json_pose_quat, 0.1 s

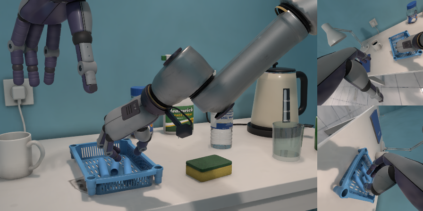R 707 104 72, 53 -39 -76, 50 86 -9, 28, tips 17 29 136, 24 73 138, 6 74 138, -11 30 88. L 553 309 261, 0 0 -100, -99 -12 0, 106, tips 17 12 136, 28 -115 137, 5 -116 138, -18 -116 134. Camera 105 503 310, 76 -62 -18, -63 -77 -1
{"right": {"position": [0.707, 0.104, 0.072], "rotation": [0.322, 0.232, 0.909, -0.130], "gripper": 0.028, "thumb": [0.017, 0.029, 0.136], "index": [0.024, 0.073, 0.138], "middle": [0.006, 0.074, 0.138], "ring": [-0.011, 0.030, 0.088]}, "left": {"position": [0.553, 0.309, 0.261], "rotation": [0.000, 0.749, -0.663, 0.000], "gripper": 0.106, "thumb": [0.017, 0.012, 0.136], "index": [0.028, -0.115, 0.137], "middle": [0.005, -0.116, 0.138], "ring": [-0.018, -0.116, 0.134]}}

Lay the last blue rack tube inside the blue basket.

{"right": {"position": [0.701, 0.100, 0.116], "rotation": [0.322, 0.232, 0.908, -0.131], "thumb": [0.016, 0.029, 0.136], "index": [0.025, 0.074, 0.138], "middle": [0.005, 0.074, 0.138], "ring": [-0.011, 0.031, 0.088]}}
